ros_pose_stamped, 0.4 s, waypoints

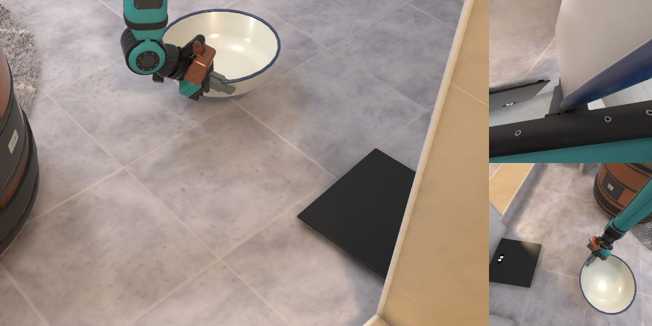R 253 689 126, 35 70 -62, -76 60 25, 3. Camera 1133 -64 1096, -51 46 -72, 67 74 1
pose: {position: {x: 0.2530, y: 0.6885, z: 0.1256}, orientation: {x: -0.342, y: 0.831, z: 0.288, w: 0.331}}
gripper: {position: 0.0028}

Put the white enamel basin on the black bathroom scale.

pose: {position: {x: 0.4015, y: 0.6771, z: 0.1344}, orientation: {x: -0.273, y: 0.856, z: 0.273, w: 0.345}}
gripper: {position: 0.0003}
